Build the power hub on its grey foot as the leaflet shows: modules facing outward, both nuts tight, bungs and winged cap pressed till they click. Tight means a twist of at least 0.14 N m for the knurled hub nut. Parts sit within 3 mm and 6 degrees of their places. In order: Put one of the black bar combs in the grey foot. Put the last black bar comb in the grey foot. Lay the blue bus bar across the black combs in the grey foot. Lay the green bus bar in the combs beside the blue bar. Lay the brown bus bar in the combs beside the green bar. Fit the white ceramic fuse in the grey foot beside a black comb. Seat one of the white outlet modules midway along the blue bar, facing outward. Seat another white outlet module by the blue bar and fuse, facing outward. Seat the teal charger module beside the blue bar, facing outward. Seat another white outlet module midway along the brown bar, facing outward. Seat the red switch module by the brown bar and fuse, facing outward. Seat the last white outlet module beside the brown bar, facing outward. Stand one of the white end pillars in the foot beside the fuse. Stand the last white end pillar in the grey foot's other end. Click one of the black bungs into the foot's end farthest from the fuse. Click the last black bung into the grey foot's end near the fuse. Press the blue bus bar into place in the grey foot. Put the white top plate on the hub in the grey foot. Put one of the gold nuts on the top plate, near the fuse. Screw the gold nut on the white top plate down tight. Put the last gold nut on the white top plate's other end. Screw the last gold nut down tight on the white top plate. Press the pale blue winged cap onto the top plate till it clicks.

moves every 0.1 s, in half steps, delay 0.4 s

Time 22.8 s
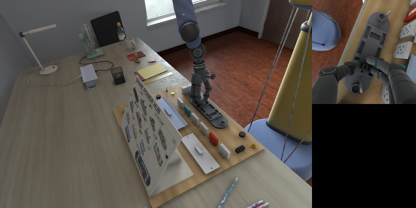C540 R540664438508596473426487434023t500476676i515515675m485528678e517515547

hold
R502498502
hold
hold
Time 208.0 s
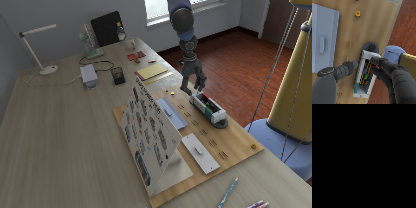C540 R528648438510599504581489557033t500472677i515527678m485528678e511505526

hold
hold
R502498498
R502498498
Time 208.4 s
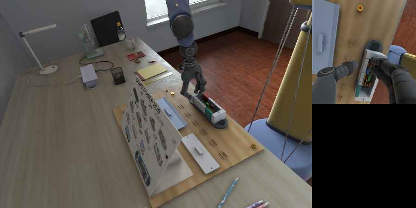C540 R528651437510599503581490557033t500472677i515527678m485528678e511506525

hold
hold
Rt500499500
Rt500490503i500509503m500508502
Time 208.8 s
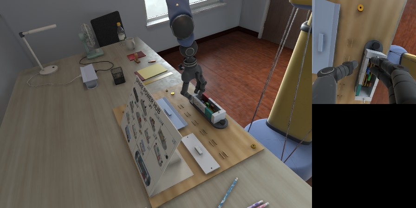C540 R528652437510599503581490557033t500472677i515527678m485528678e511507525

Rt500473506i500530506m500527505
Rt500451503i500544503m500549502
Rt500449497i500555498m500550497
Rt500465494m500532495
Ri500548494m500517496
Rt500494498i500544489
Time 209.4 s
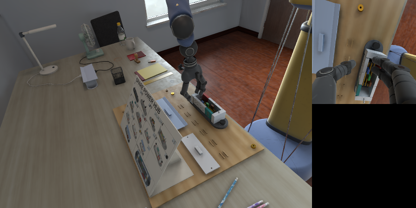C540 R527651436510599503581490557066t500453682i515536682m485546683e511506524

Ri500540486
Rt500499500i500541484
Rt500503500i500519492m500499499
Rt500499498i500500498m500496500
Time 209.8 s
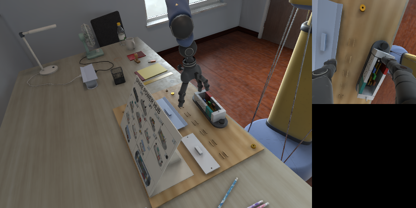C540 R527651436510599503581490557146t500409677i515566685m485589679e511506524

Rt500518506i500477509m500476507
Rt500530509i500477507m500476506
Rt500528508i500476506m500476505
Rt500517503i500476504m500476502
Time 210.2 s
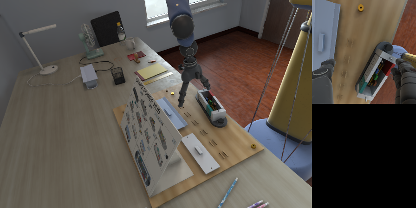C540 R528651437510599503581490557152t500409677i515597675m485589678e511506525

Rt500509500i500476503m500477501
Rt500508500i500476501m500481500
Rt500509499i500478499m500487498
Rt500510499i500484499m500491498
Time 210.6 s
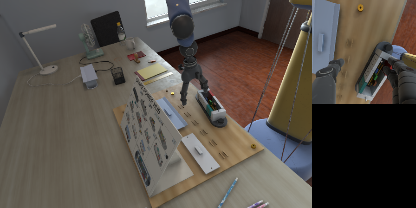C540 R528651437510599504581490557107t500437685i515571683m485562685e511506524

Rt500511497i500489497m500493497
Rt500512497i500492497m500493497
Rt500512496i500494497m500493497
Rt500513495i500494496m500493496
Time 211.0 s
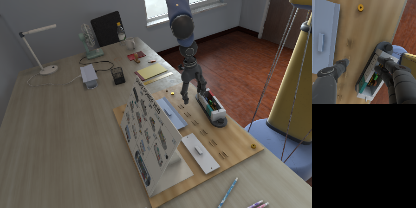C540 R528652437510599503581490557070t500448685i515541684m485539684e511507525

Rt500511495i500495497
hold
R504496501
hold
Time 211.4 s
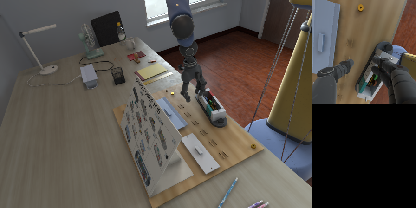C540 R528651437510599503581490557045t500463681i515531680m485530680e511507525

hold
R502498500
hold
R503494491t500487494i500513490m500514490
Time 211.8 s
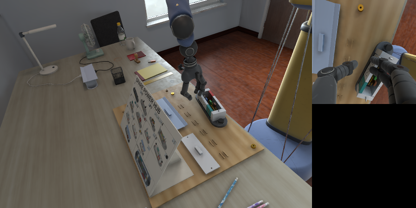C540 R528651437510599503581490557032t500472676i515527678m485526678e511506525

R499484472500502500500t500490488i500508482m500508482
R497482442500504502500t500495484i500505485m500505485
R495492406500506502500t500504488i500496492m500496492e494506412
R495506381502508502500i500491498m500491498e497516381
R493514371502508502500t500503498i500494499m500494499e502520376
R493516369501508504500t500503500i500494500m500495500
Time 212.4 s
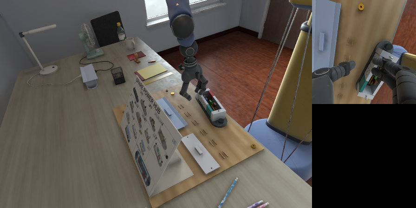C540 R527650433510599503582490556047t500463668i515533665m485533664e510506520

R493514369499510504500t500506500i500495500m500495500
R493512369499510504500t500506500
R493516371499510504500
R493518371501508504500t500503500
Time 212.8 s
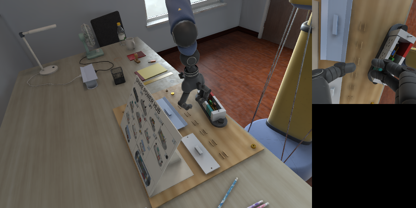C540 R525652409510599504585490552035t500468658i515526660m485526660e510510495

R492522376501508504500t500499500i500499500e543528376
R495528393499506504500t500502498i500496498m500496498e543530390
R498538436499504504500t500500499i500499500m500499500
R500536474t500502500i500501500m500501500
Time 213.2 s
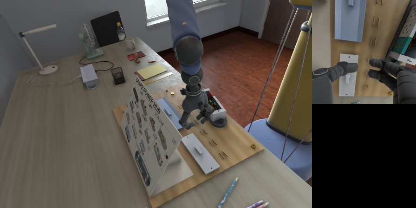C540 R523656382508600504589491546025t500474659i515522660m485522660e516516470

R499520496m500502501
Rt500501501
hold
hold
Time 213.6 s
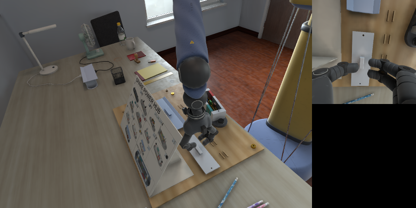C540 R522663363507600505590492542022t500476657i515520660m485520659e523521453

hold
hold
hold
hold
